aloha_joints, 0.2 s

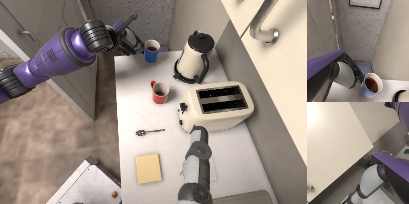R joints 149 39 -113 144 -109 116 21, 625 -360 480, 94 -1 -35, -1 -100 0, 168, tips 26 -19 216, 37 182 218, 7 183 219, -22 184 213, -49 181 180. L joints 61 14 -43 88 9 -98 113, 999 178 100, 49 -36 -79, -45 -88 12, 0, tips 27 -73 216, 37 -91 218, 7 -95 219, -22 -90 213, -48 -93 191. Torso joints 449. Camera 536 -227 726, 36 23 -91, 60 -80 4
[1.056, 0.251, -0.756, 1.542, 0.159, -1.710, 1.966, 0.00, 0.027, -0.073, 0.216, 0.037, -0.091, 0.218, 0.007, -0.095, 0.219, -0.022, -0.090, 0.213, -0.048, -0.093, 0.191, 2.604, 0.688, -1.966, 2.508, -1.909, 2.032, 0.368, 1.00, 0.026, -0.019, 0.216, 0.037, 0.182, 0.218, 0.007, 0.183, 0.219, -0.022, 0.184, 0.213, -0.049, 0.181, 0.180, 0.449]

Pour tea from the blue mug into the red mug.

[1.063, 0.255, -0.751, 1.555, 0.188, -1.695, 1.954, 0.00, 0.029, -0.103, 0.203, 0.035, -0.075, 0.211, 0.008, -0.083, 0.214, -0.022, -0.090, 0.213, -0.048, -0.093, 0.191, 2.603, 0.688, -1.966, 2.509, -1.909, 2.033, 0.370, 1.00, 0.026, -0.018, 0.216, 0.037, 0.182, 0.218, 0.007, 0.183, 0.219, -0.022, 0.184, 0.213, -0.049, 0.181, 0.180, 0.449]
